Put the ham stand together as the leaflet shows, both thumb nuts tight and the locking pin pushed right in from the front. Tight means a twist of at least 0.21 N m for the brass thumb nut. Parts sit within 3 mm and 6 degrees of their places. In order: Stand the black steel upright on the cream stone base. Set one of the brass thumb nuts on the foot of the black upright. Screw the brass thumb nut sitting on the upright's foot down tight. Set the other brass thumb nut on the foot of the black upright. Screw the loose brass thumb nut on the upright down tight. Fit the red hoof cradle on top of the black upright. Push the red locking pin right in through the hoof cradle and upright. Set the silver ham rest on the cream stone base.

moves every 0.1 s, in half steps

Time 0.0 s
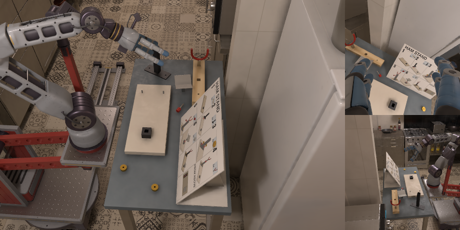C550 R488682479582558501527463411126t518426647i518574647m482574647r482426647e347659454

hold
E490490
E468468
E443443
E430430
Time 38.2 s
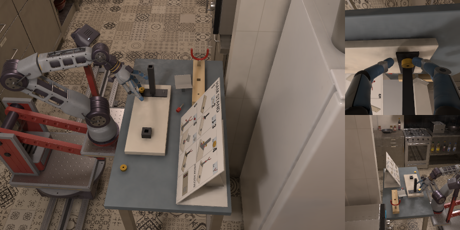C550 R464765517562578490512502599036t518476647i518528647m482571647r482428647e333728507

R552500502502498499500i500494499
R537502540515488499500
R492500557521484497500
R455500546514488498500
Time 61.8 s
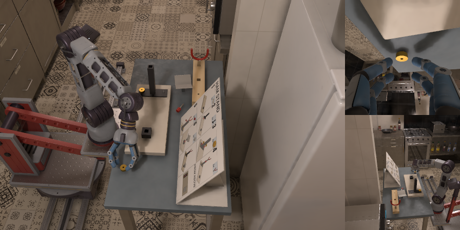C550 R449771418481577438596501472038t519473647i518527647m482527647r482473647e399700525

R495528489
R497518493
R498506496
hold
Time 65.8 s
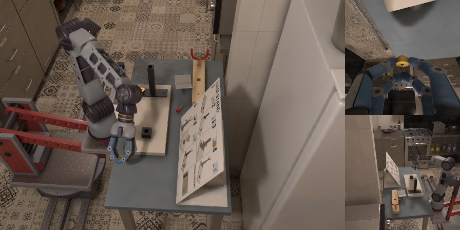C550 R448758416481577439596501472020t519482646i518518646m482504645r482495645e401692526

R498456501e505456506
R498464501e504456505
R497480499e504466503
hold
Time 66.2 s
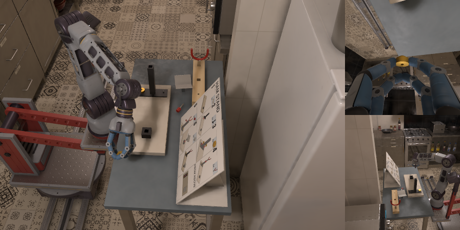C550 R448751416481577439596501472020t519482646i518518646m482504645r482495645e402683526

R498500501
hold
hold
hold
R510500515501508497500
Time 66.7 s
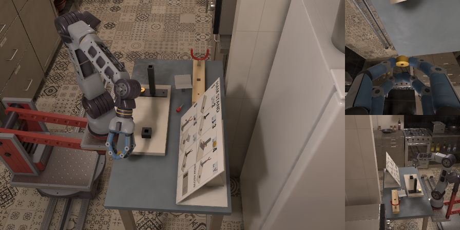C550 R448751417481577439596501471020t519482646i518518646m482504645r482495645e402683527

R520502537503518496500
R535506572504534494500
R543508599505548493500
R551512615508558494500
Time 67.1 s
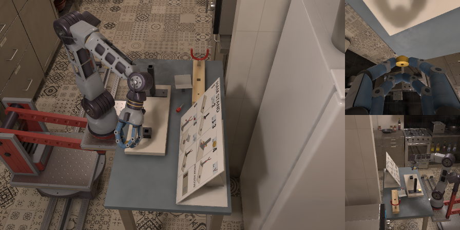C550 R453752429472579445588499452020t519482646i518518646m482504645r482495645e402683524

R554514618509562496500
R557516619507562497500
R560516620505560497500
R558516621504560500500
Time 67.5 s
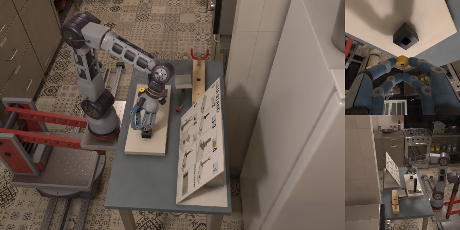C550 R465755457453582466558499418020t519482646i518518646m482504645r482495645e410683518

R555514620505560502500
R553514621505560502500
R553512621504558503500
R559510618504556503500
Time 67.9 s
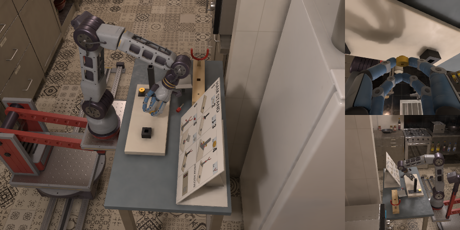C550 R474757478443581486526501403020t519482646i518518646m482504645r482495645e423684515

R564510616502556504500
R562510616503556505500
R552508619503556507500
R534506612503552510500
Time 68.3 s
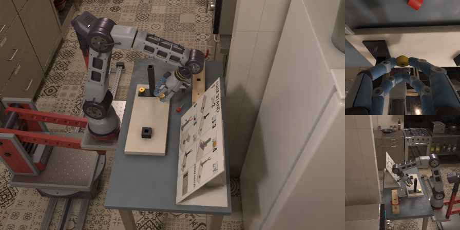C550 R487759505439578511485502401020t519482646i518518646m482504645r482495645e435686514

R515510601501546511500
R505514571502532508500
R499514540502520504500
R500510513i501460477
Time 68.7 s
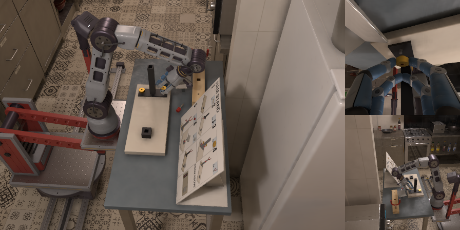C550 R488761518438575523466500406020t519482646i518518646m482504645r482495645e437687516

Ri501460477
Ri501460477
R500500500i501460477
Ri501460477
R500500500503500501500i501460477
